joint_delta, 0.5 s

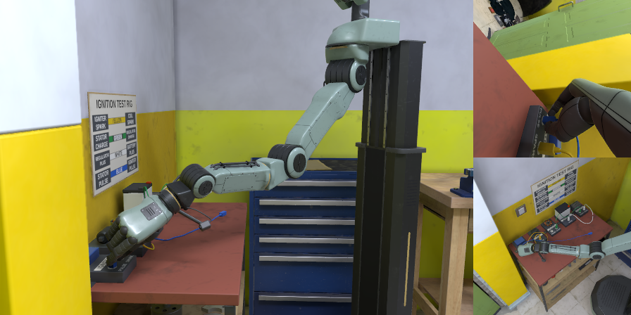R joints -23 43 51 -19 -37 -28, 877 268 53, 56 -38 -74, 66 74 12, 3, tips 17 42 148, 21 73 151, 8 54 76, -13 52 67. Torso joints 669. Base. Camera 900 1191 413, -33 -94 -14, -94 33 0

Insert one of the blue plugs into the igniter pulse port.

R489484552495459504510t502492501i499507499m500501504r500498505 B500500500
